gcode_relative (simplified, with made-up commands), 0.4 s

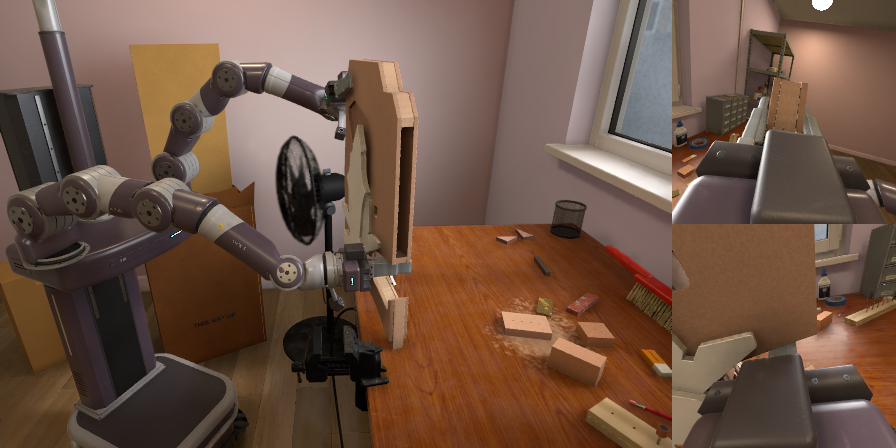R 805 26 168, 85 53 1, 53 -85 2, 0. L 647 178 487, 63 -70 33, -75 -67 1, 41. Camera 1008 -677 562, -41 82 -39, 90 44 -1

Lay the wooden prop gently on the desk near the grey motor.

T1 G91 G1 X-0.5 Y0.0 Z-10.6
T2 G91 G1 X-1.0 Y-0.4 Z-0.3 A0.0 B0.0 C0.0 S1.0
